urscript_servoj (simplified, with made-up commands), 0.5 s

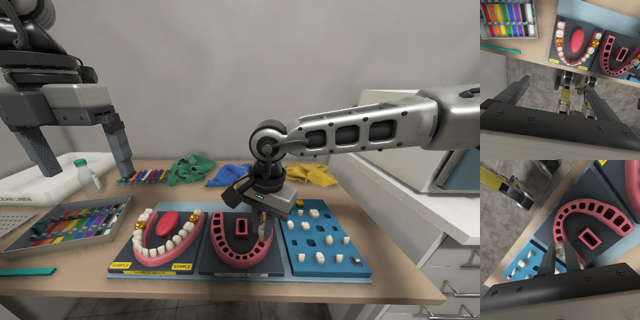R joints 117 22 -108 105 -67 77 -69, 389 -46 99, -1 0 -100, 57 82 0, 18. L joints 139 54 -103 106 -55 108 -126, 353 244 273, 0 0 -100, 0 -100 0, 110. Torso joints 228. Base. Camera 132 1 395, 90 1 -43, 1 -100 0
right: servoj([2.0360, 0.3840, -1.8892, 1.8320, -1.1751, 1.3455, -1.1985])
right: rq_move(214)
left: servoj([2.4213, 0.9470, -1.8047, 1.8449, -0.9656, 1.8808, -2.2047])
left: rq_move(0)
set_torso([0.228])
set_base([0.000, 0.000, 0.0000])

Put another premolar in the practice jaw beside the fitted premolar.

right: servoj([2.0071, 0.3854, -1.9008, 1.8432, -1.2085, 1.3252, -1.2389])
right: rq_move(255)
